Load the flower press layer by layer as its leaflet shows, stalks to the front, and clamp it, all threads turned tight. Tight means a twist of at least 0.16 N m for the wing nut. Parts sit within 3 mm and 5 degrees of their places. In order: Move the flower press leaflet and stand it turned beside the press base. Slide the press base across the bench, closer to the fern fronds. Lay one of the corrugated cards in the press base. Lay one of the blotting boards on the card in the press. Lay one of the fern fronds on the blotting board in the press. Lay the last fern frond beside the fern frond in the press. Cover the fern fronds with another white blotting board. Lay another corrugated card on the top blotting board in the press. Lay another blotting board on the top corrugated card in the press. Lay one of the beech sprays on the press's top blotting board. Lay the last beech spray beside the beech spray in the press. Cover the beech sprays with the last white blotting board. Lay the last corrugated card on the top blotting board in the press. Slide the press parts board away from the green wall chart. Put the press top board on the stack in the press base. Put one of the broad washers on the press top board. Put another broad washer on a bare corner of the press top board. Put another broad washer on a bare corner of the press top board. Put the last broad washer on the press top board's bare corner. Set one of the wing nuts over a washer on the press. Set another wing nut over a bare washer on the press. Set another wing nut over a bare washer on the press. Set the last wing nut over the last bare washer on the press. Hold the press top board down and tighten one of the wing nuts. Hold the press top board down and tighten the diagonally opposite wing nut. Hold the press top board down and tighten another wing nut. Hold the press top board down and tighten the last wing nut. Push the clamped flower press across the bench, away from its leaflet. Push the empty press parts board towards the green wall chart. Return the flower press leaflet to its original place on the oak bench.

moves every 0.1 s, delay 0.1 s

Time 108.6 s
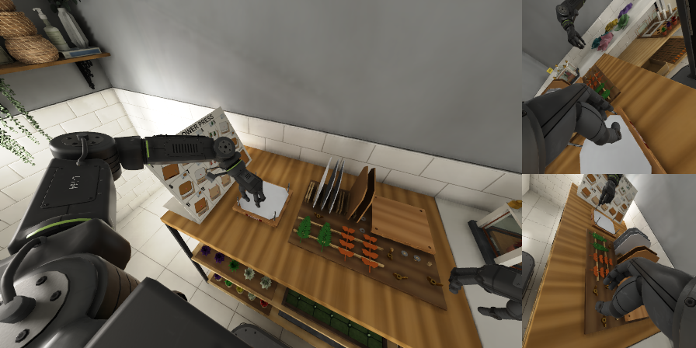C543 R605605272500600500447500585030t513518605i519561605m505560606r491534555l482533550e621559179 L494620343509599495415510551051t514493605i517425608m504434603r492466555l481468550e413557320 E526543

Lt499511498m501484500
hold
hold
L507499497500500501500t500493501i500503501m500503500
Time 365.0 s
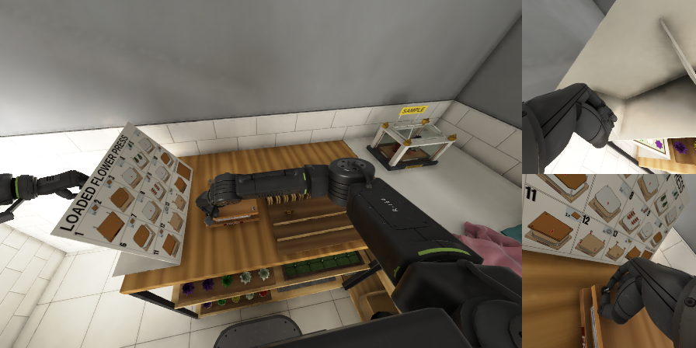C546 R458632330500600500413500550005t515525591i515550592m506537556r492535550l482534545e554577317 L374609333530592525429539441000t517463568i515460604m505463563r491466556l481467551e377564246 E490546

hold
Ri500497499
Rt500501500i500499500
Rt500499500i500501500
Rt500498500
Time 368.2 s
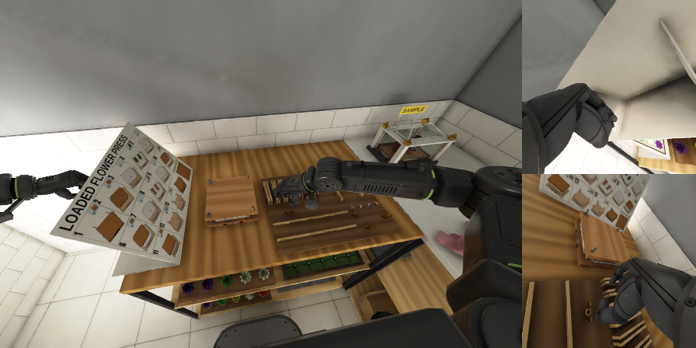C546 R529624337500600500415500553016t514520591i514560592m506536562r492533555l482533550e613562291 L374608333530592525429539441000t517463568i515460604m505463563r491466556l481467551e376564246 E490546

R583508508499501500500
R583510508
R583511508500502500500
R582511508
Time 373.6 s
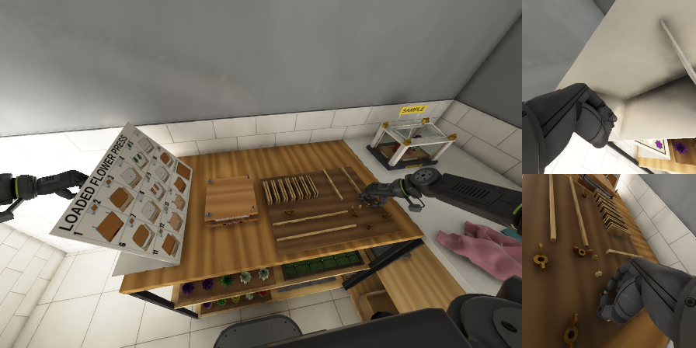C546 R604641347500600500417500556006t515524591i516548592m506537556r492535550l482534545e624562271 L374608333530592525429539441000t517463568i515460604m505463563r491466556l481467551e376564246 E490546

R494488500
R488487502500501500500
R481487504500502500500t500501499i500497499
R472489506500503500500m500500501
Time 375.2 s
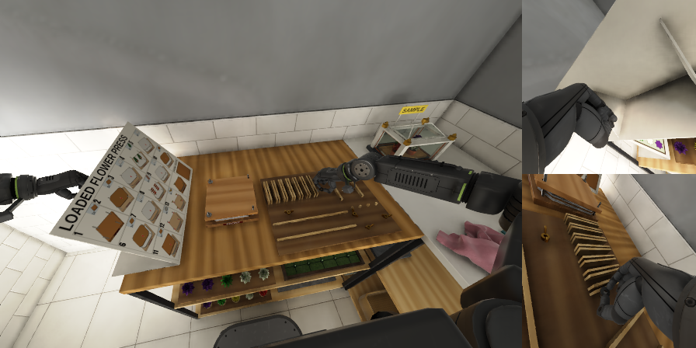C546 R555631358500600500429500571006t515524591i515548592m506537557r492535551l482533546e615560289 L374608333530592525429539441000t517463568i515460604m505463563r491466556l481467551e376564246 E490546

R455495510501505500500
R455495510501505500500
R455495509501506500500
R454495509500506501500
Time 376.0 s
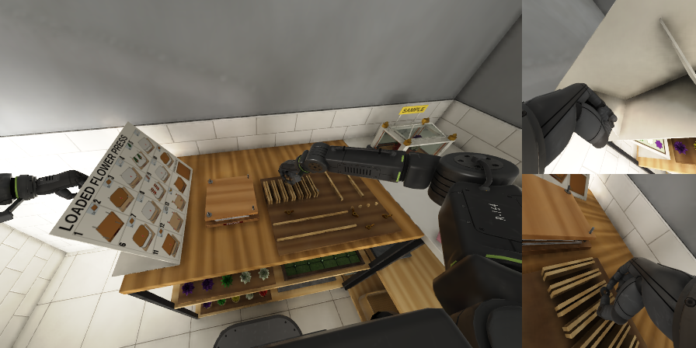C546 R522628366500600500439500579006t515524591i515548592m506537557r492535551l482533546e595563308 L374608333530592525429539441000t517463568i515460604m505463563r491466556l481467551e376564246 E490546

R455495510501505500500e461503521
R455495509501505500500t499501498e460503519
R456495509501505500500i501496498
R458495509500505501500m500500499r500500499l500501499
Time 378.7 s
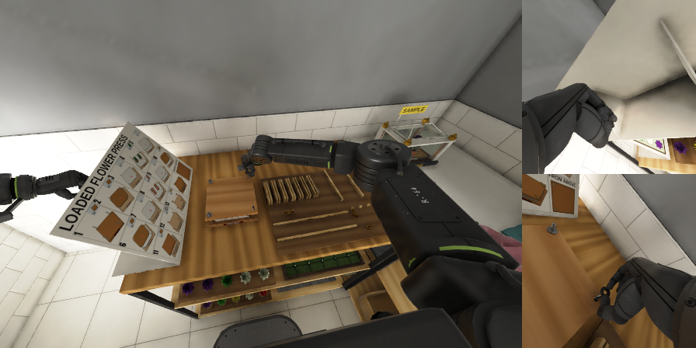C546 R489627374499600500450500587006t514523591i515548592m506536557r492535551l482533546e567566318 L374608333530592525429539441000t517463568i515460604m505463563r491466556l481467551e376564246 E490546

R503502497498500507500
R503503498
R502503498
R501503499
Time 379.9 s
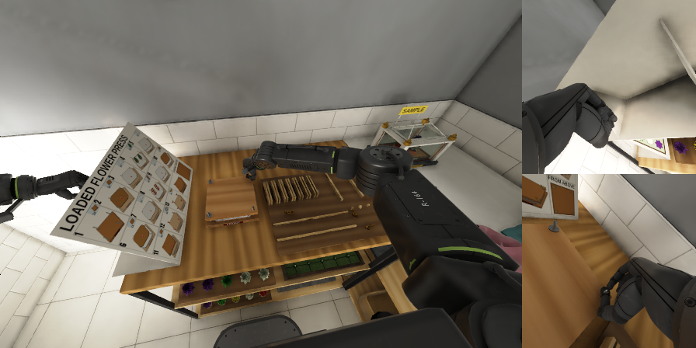C546 R489632373492600497450498587006t514523591i515548592m506536557r492535551l482533546e568569318 L374609333530592525429539441000t517463568i515460604m505463563r491466556l481467551e376564246 E490546

hold
hold
hold
Ri500499499
Rt500500499i500499500
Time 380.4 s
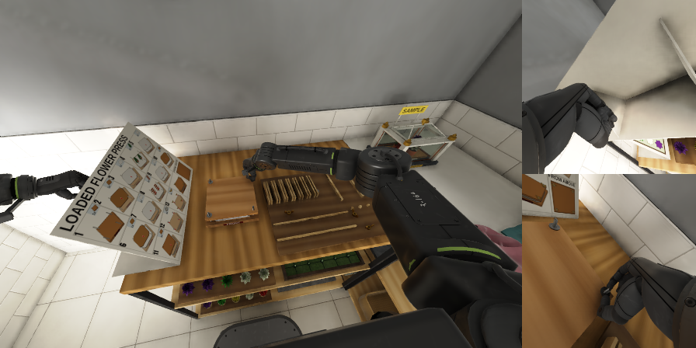C546 R489632373492600498450498587006t514523591i515548592m506536557r492535551l482533546e568569318 L374609333530592525429539441000t517463568i515460604m505463563r491466556l481467551e376564246 E490546

Rt500499500i500501500
Rt500498500i500502500
Rt500497501i500503500
Rt500495500i499509500m500500502r500500501l500500501
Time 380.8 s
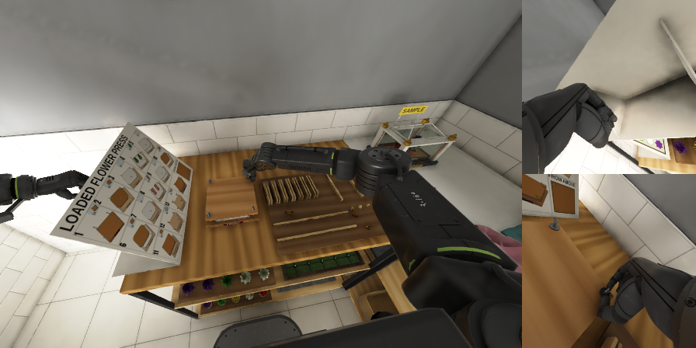C546 R489632373492600498450498587008t514522591i515549592m506537557r492535551l482533546e568569318 L374609333530592525429539441000t517463568i515460604m505463563r491466556l481467551e376564246 E490546

Rt500498500m500500504r500499502l500499502
Rt500501500r500499503l500499503
Rm500500503l501499502
Rt500502500r500500502
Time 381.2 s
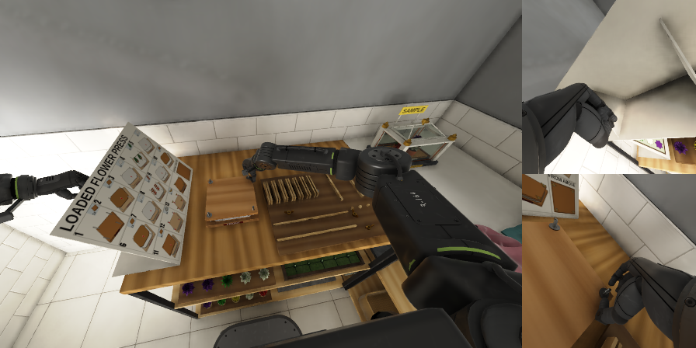C546 R489632373492600498450498587014t514520591i514557592m506536560r492534553l482532549e568569318 L374609333530592525429539441000t517463568i515460604m505463563r491466556l481467551e376564246 E490546

Rm499500502l501500501
Rr500500501
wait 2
R501496499
R502493498
R505487497500499501500
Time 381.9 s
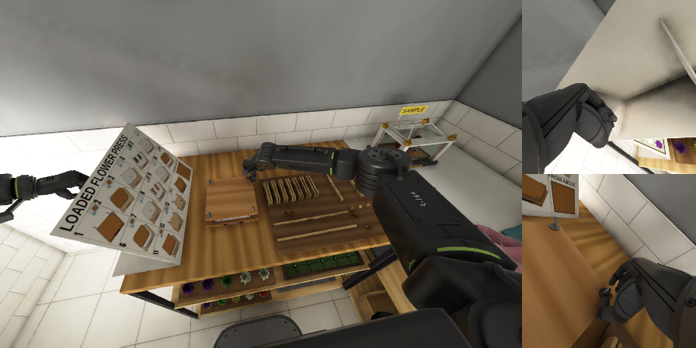C546 R489632373492600498450498587013t514521591i514558592m505536563r492534555l482532550e568569318 L374609333530592525429539441000t517463568i515460604m505463563r491466556l481467551e376564246 E490546

R510482493499498502500
R523480486497497505500
R538481477494496508500
R554484467492495510500
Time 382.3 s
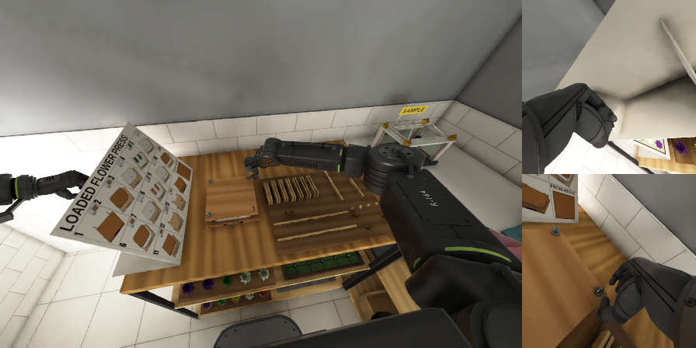C546 R494626370488599496448498586013t514521591i514558592m505536563r492534555l482532550e579566315 L374609333530592525429539441000t517463568i515460604m505463563r491466556l481467551e377564246 E490546

R565488460490494512500e571491465
R570491456489494513500
R571491455488494514500
R571491455488493515500
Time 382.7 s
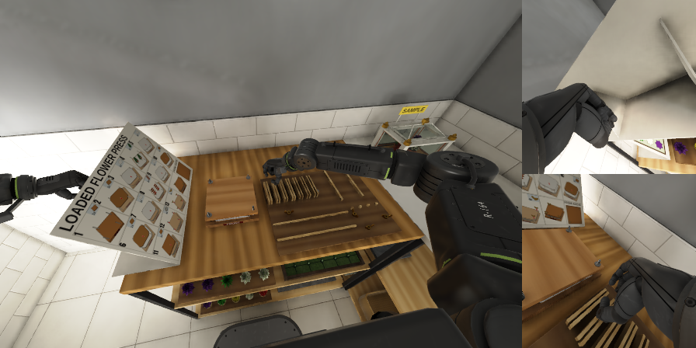C546 R516621356475595484443499582013t514521591i514558592m505536563r492534555l482532550e604564301 L374608333530592525429539441000t517463568i515460604m505463563r491466556l481467551e376564246 E490546

R572492455488493515500
R572492456489493514500
R572492456489493514500
R571492455490493513500
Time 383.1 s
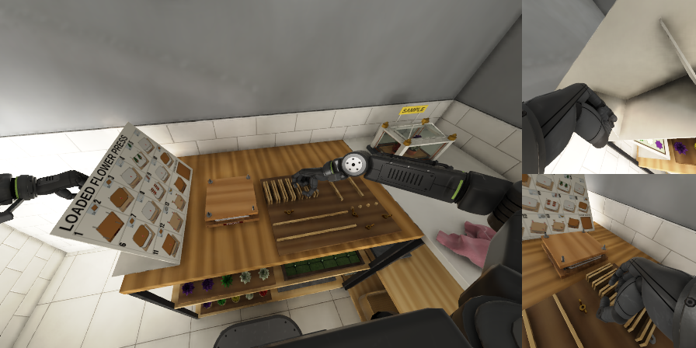C546 R541618340461587469437499578013t514521591i514558592m505536563r492534555l482532550e621562279 L374608333530592525429539441000t517463568i515460604m505463563r491466556l481467551e376564246 E490546

R571493455491493512500
R570495454496493507500
R570497454501493501500
R569499453507493495500
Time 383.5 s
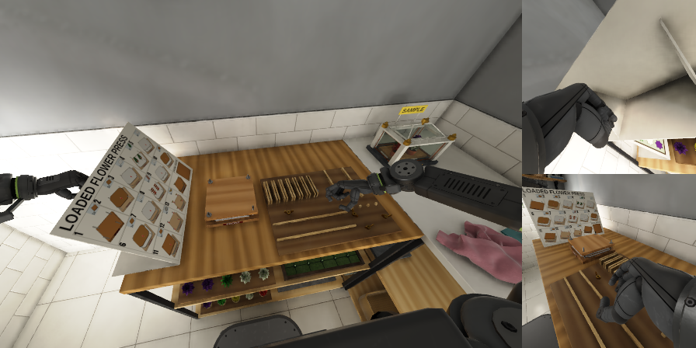C546 R565616324454579459431497573013t514521591i514558592m505536563r492534555l482532550e628555260 L374608333530592525429539441000t517463568i515460604m505463563r491466556l481467551e376564247 E490546

R569501452510493490500e506477447
R568503452513493488500e502480444
R568504452514494487500
R569504452514494486500
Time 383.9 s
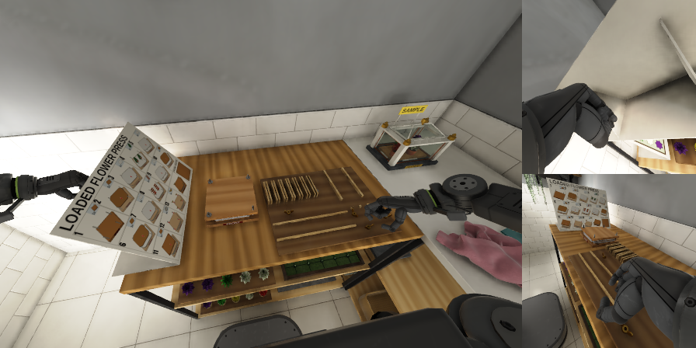C546 R590617308466589468426496567013t514521591i514558592m505536563r492534555l482532550e630547240 L374608333530592525429539441000t517463568i515460604m505463563r491466556l481467551e376564247 E490546

R569504451514494486500
R569504451514494486500
R568504451514494487500
R566504453514494487500
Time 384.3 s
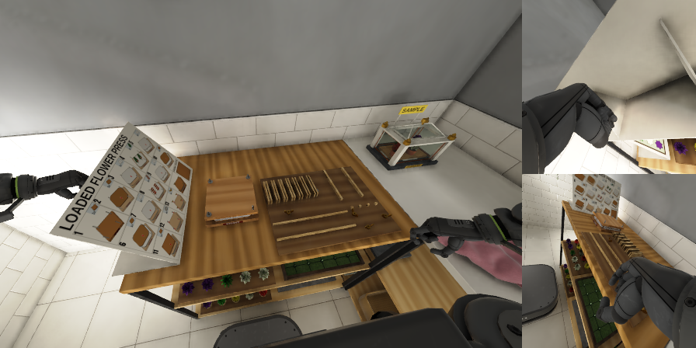C546 R615618292483597484421496561013t514521591i514558592m505536563r492534555l482532550e626543222 L374608334530592525429539441000t517463568i515460604m505463563r491466556l481467551e376564247 E490546

R561505456513494487500
R549504465510495490500
R535503475506497493500
R519502486503498496500
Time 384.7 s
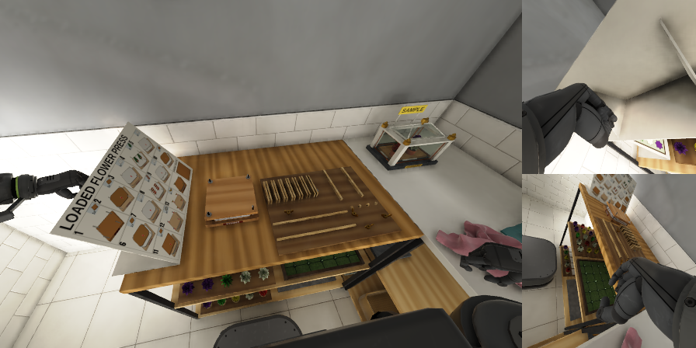C546 R636620279497600498417498555013t514521591i514558592m505536563r492534555l482532550e623545213 L374608334530592525429539441000t517463568i515460604m505463563r491466556l481467551e376564247 E490546

R508501493
R502500497
R501499498500500499500
hold
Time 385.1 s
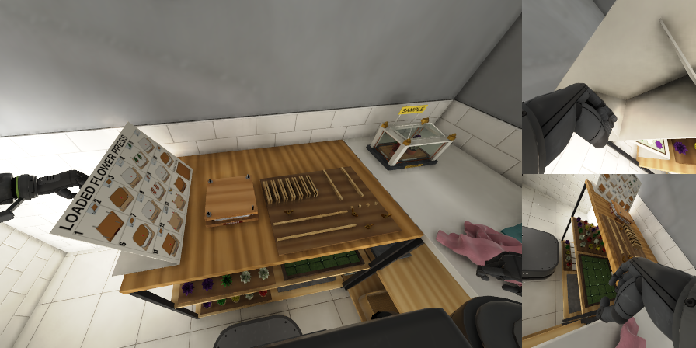C546 R639620276499600500416499554013t514521591i514558592m505536563r492534555l482532550e623545212 L374608334530592525429539441000t517463568i515460604m505463563r491466556l481467551e376564247 E490546

R500500499
Rt511506502i500506502m500500505r500500501
Rt530520500i500525507m499509526r500498512l500500504
Rt540536490i502547501m498545542r497519539l497507525
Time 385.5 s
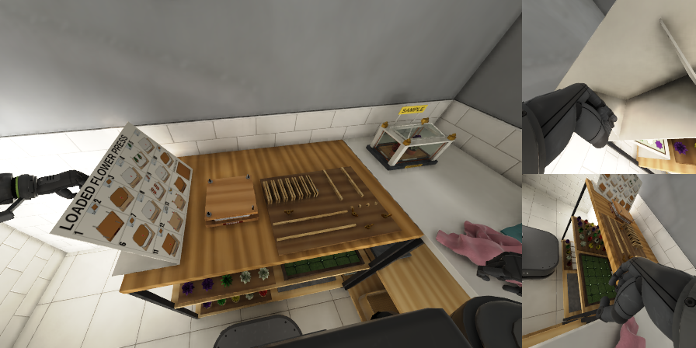C546 R639620276500600500416500554012t520524592i514561593m505536566r492534556l483532550e622545212 L374608334530592525429539441000t517463568i515460604m505463563r491466556l481467551e376564247 E490546

Rt531547478i506550491m499582524r492562541l489533537
Rt506549471i507537483m500582496r494588512l482564521
Rt491535477i506517487l484560500
Rt494515488i503504497m501512492r501525488l494535489
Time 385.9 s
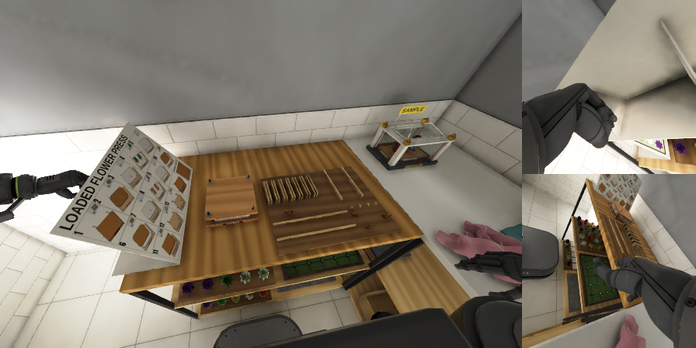C546 R639620276500600500416500554028t558577568i520616586m503618595r485604596l468577588e622545212 L374608334530592525429539441000t517463568i515460604m505463563r491466556l481467551e376564247 E490546

Rt498500501i499490509m500495504r501503497l500513490
Rt497488509i493466522m499460517r500483510l502500501
Rt489476512i492441522m500425500r503442509l506469511
Rt479466507i496435511m501425473r505422481l513439497
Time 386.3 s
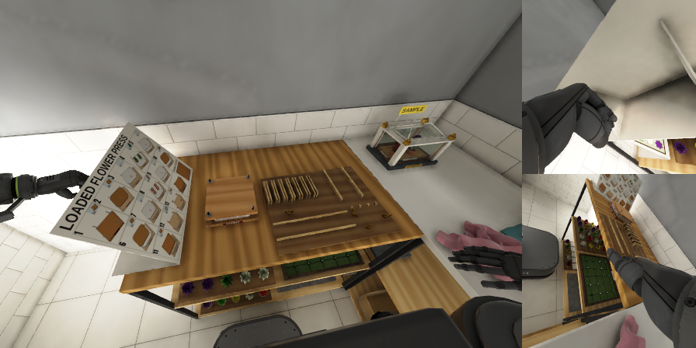C546 R639620276500600500416500554008t549579569i517599600m503601603r486607593l467597577e622545212 L374608334530592525429539441000t517463568i515460604m505463563r491466556l481467551e376564247 E490546

Rt473464497i499456502m502452460r505438460l513440473
Ri500481498r503474463l505466464
Rt488485496i500492498m501497490l504491478
Rt494494498m500499495r500499494l503500494
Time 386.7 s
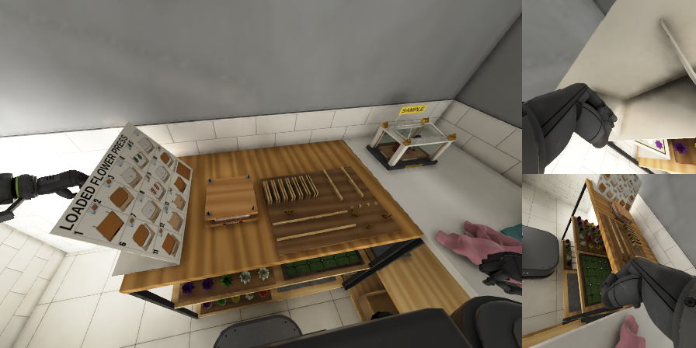C546 R639620276500600500416500554000t523541570i514545606m505537566r491534561l480532555e622545212 L374608334530592525429539441000t517463568i515460604m505463563r491466556l481467551e376564247 E490546

R499499500i501495499r500500495l501500497
R494498507t499499499m500500497
R486497516501499501500t499499498
R474494530502498503500
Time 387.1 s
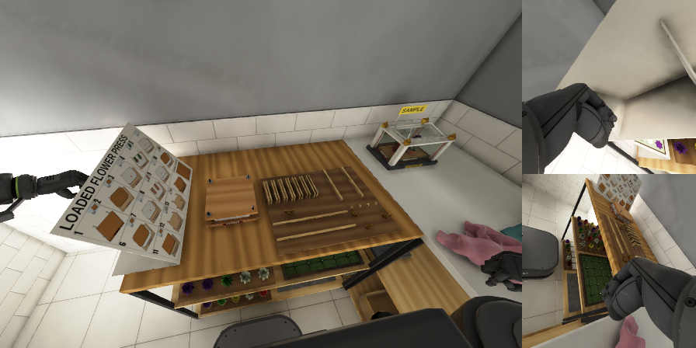C546 R638620278500600500416500554000t519538569i515540605m505536563r492534555l481532551e623545213 L374608334530592525429539441000t517463568i515460604m505463563r491466556l481467551e376564247 E490546

R462491543502497504500
R454489553502496505500
R449489558503496505500
R447488561503496505500
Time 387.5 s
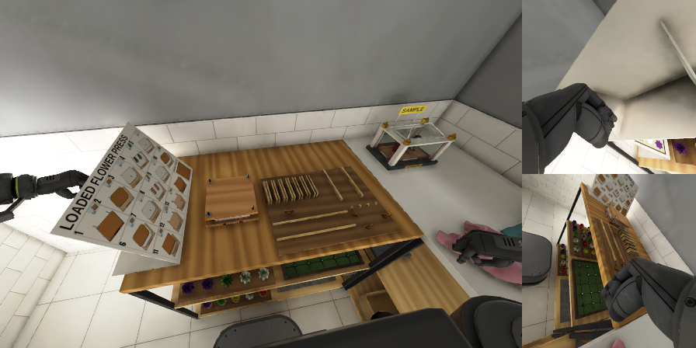C546 R624617294495600502414495551000t518537567i515540604m505537562r492534555l481532550e626546222 L374608334530592525429539441000t517463568i515460604m505463563r491466556l481467551e376564247 E490546

R447489561503496506500
R447492560503496506500
R447496560504496506500
R447504560504496505500
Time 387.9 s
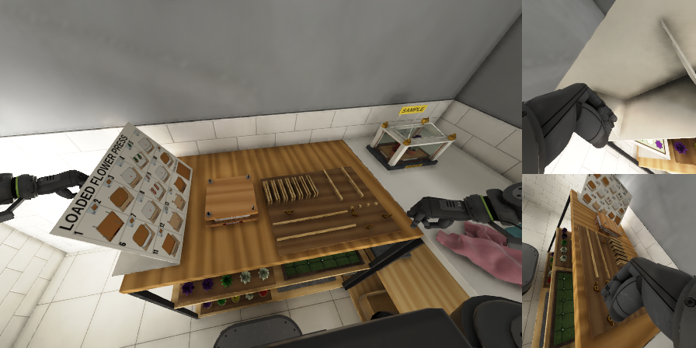C546 R605614316489599504412488546000t518537567i515540604m505537562r492534555l481532550e630550239 L374608334530592525429539441000t517463568i515460604m505463563r491466556l481467551e376564247 E490546

R448513559504496505500
R449520559504496505500
R449524559504496505500
R449526559504496505500
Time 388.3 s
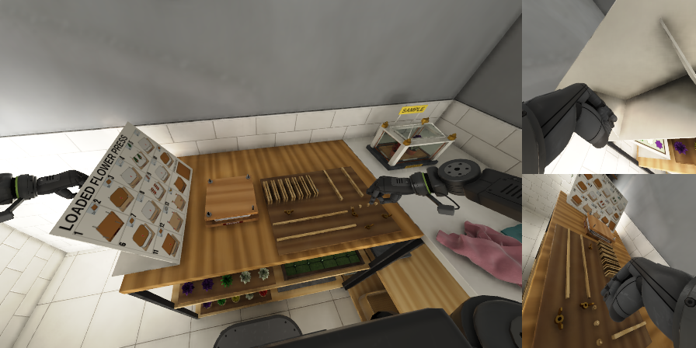C546 R586619337482598507411481540000t518537567i515540604m505537562r492534555l481532550e628556262 L374608333530592525429539441000t517463568i515460604m505463563r491466556l481467551e376564247 E490546

R449527558503496505500
R451526555503497504500
R455524552504497504500
R464519541503498503500
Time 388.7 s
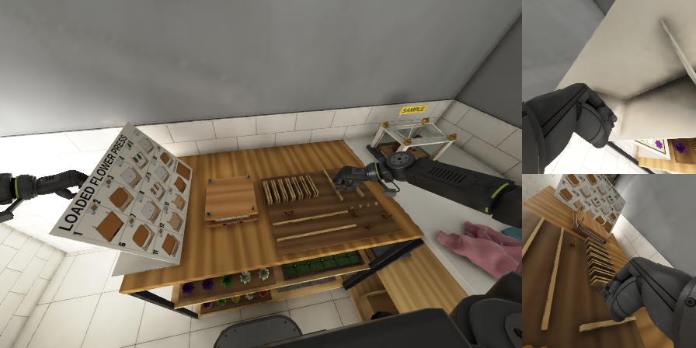C546 R568628358476597508410474535000t518537567i515540604m505537562r492534555l481532550e617566285 L374608333530592525429539441000t517463568i515460604m505463563r491466556l481467551e376564246 E490546

R475513529503499502500
R486507515
hold
R500500501501500500500
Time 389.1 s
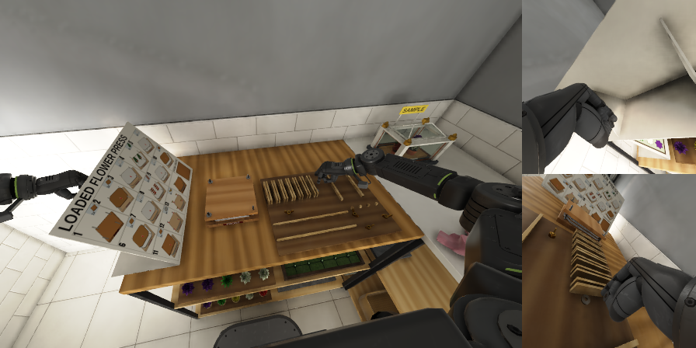C546 R559633368473596510410471533000t518537567i515540604m505537562r492534555l481532550e611570292 L374608333530592525429539441000t517463568i515460604m505463563r491466556l481467551e376564246 E490546

hold
hold
R499507499
R499514499500500501500e494514502
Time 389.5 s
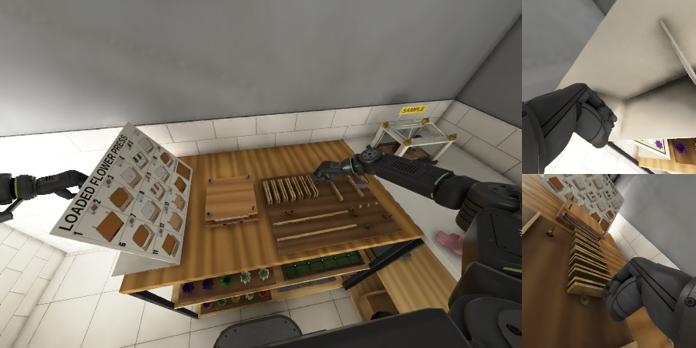C546 R559633368473596510410471533000t518537567i515540604m505537562r492534555l481532550e610570292 L374608333530592525429539441000t517463568i515460604m505463563r491466556l481467551e376564246 E490546

R499517499e493517501
R500516499e494516500
R501512497e496511500
R501508496e499507497
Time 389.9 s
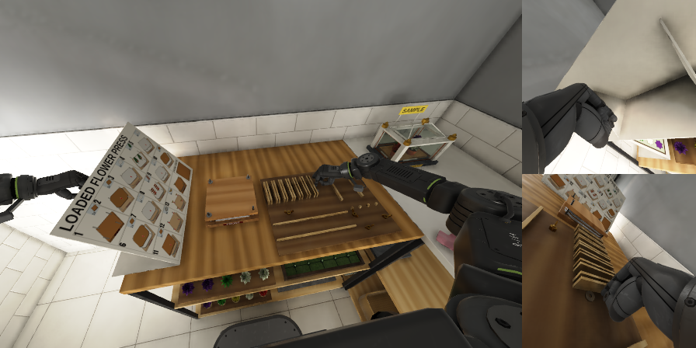C546 R559639368472595510410470533000t518537567i515540604m505537562r492534555l481532550e609576292 L374608333530592525429539441000t517463568i515460604m505463563r491466556l481467551e376564246 E490546

R502504494
R502501492
R502500491
R502499491
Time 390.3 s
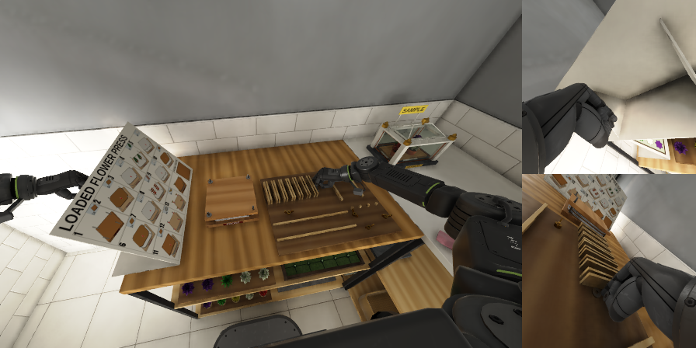C546 R559640366472596510410470533000t518537567i515540605m505537562r492534555l481532550e610576290 L374608333530592525429539441000t517463568i515460604m505463563r491466556l481467551e376564246 E490546

R502499492
R502499492
R501500491
R502500491
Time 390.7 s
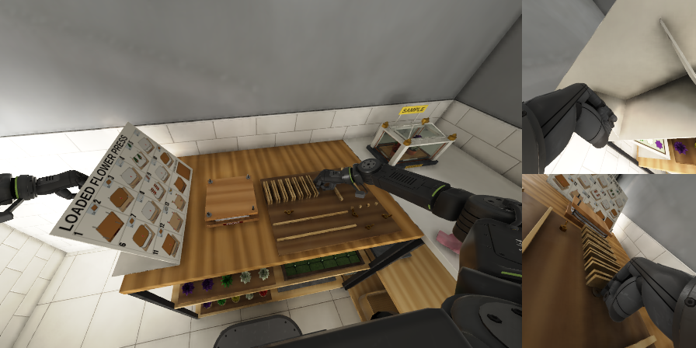C546 R560640364472596510410470533000t518537567i515540605m505537562r492534555l481532550e612576288 L374608333530592525429539441000t517463568i515460604m505463563r491466556l481467551e376564246 E490546

R502500491
R502499492
R501499493i500499500
R501498496
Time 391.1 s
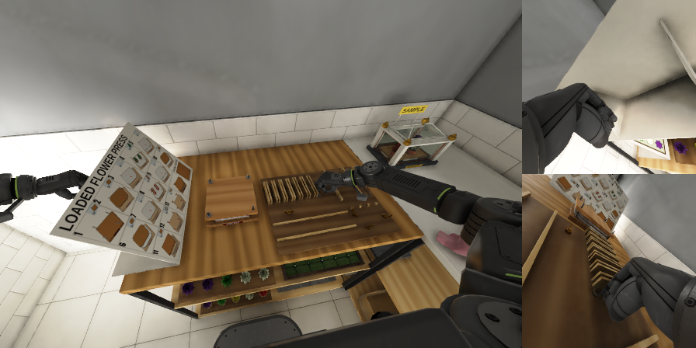C546 R560640361472596510410470533000t518537567i515540605m505537562r492534555l481532550e614575286 L374608333530592525429539441000t517463568i515460604m505463563r491466556l481467551e376564246 E490546

R501491498i499500500
R500484500i500501500
R499479501i500501500
R500479502
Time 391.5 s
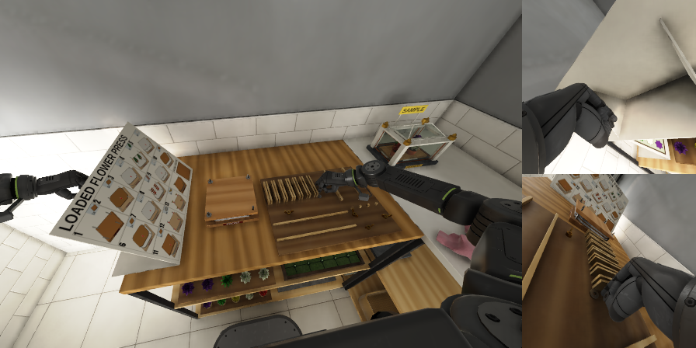C546 R560637360472596510410470533000t518537567i515539604m505537562r492534555l481532550e615573286 L374608333530592525429539441000t517463568i515460604m505463563r491466556l481467551e376564246 E490546

R500485501
Ri500501501
hold
hold
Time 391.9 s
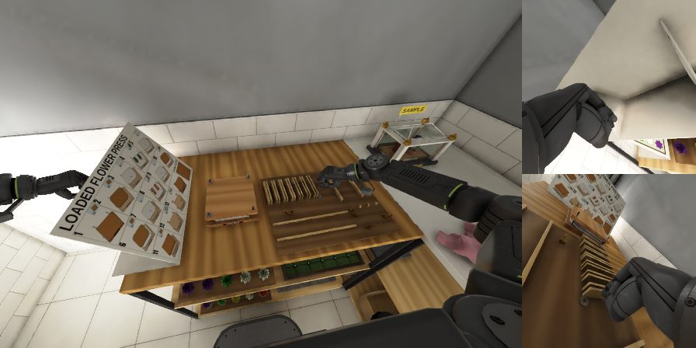C546 R560632361472596510410470533000t518537567i515539604m505537562r492534555l481532550e615572286 L374608333530592525429539441000t517463568i515460604m505463563r491466556l481467551e376564246 E490546

Ri499501501
hold
hold
R499500499
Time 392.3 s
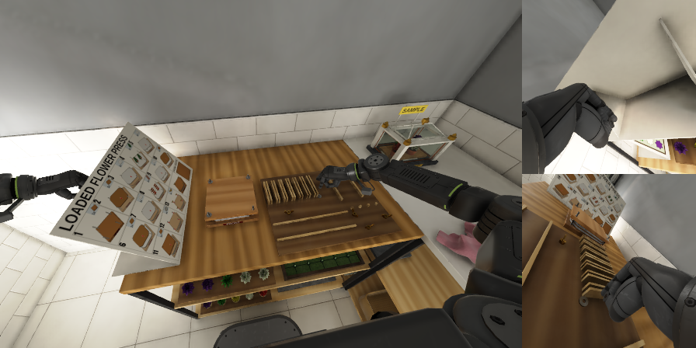C546 R560632361472596510410470533000t518537567i515539604m505537562r492534555l481532550e615572286 L374608333530592525429539441000t517463568i515460604m505463563r491466556l481467551e376564246 E490546

hold
hold
hold
R500497499
R501494499
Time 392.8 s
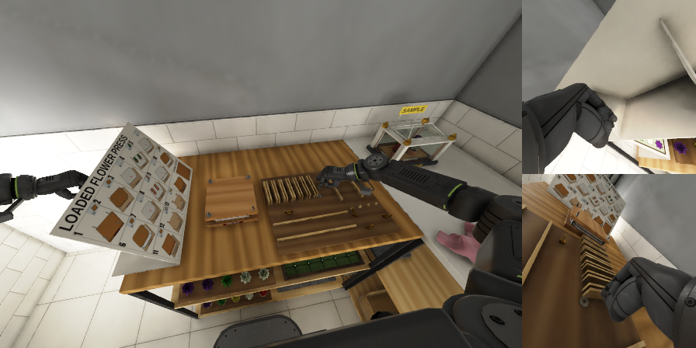C546 R560632361472596510410470533000t518537567i515539604m505537562r492534555l481532550e615572286 L374608333530592525429539441000t517463568i515460604m505463563r491466556l481467551e376564246 E490546

R501493499
R500493499
R500495499
hold
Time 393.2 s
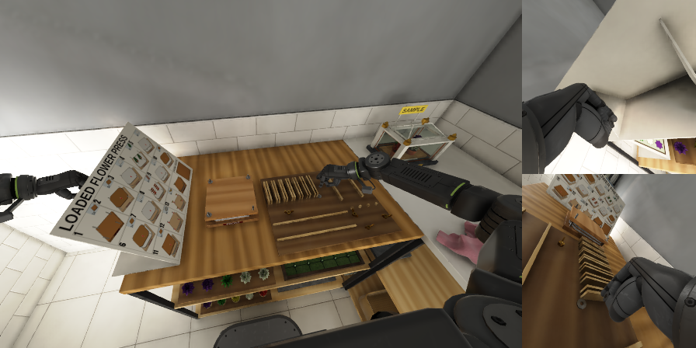C546 R560630361472596510410470533000t518537567i515539604m505537562r492534555l481532550e616571285 L374608333530592525429539441000t517463568i515460604m505463563r491466556l481467551e376564246 E490546

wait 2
Rt500501502i500504501
Rt499499514i498516504
Rt497485532i497533504
Rt495461534i498541500l501500500
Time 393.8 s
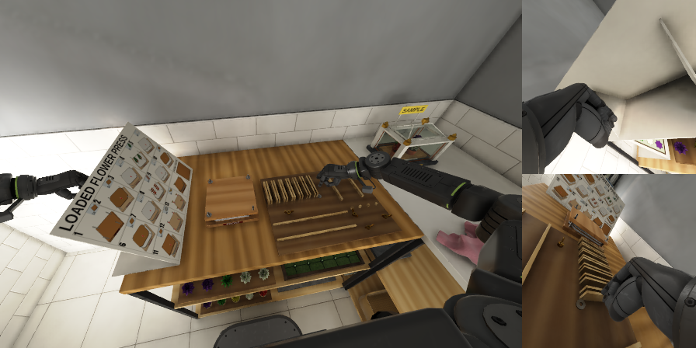C546 R560630361472596510410470533000t517536582i513553608m505537562r492534555l481532550e616571285 L374608333530592525429539441000t517463568i515460604m505463563r491466556l481467551e376564246 E490546

Rt496457522i500536496
Rt498467506
Rt499484498
Rt500493498
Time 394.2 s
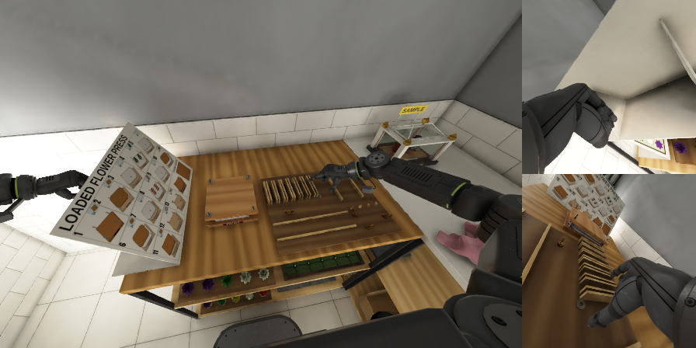C546 R560630361472596510410470533057t513493604i513588604m505537562r492534555l482532550e616571285 L374608333530592525429539441000t517463568i515460604m505463563r491466556l481467551e376564246 E490546

hold
hold
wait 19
R500496499499503499500t500509500i500490499 L504496490
R500493498498508498500t500514496i500483490 L508493480
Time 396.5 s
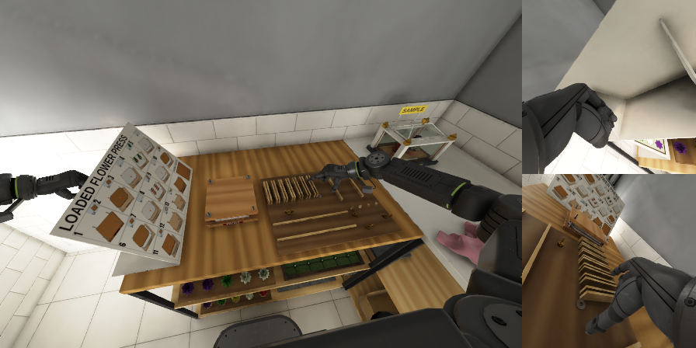C546 R560630361472596510410470533060t513490603i513588604m505537562r492534555l482532550e616570285 L374608333530592525429539441000t517463568i515460604m505463563r491466556l481467551e376563245 E490546

R500488496497515497500t500517489i500483487 L514486462
R500484494496521496500t500513488i500489489 L519481447
R501481494494526495500t500511491i501490496 L524477435
R500481494493528495500t501510496i501491499 L527475429
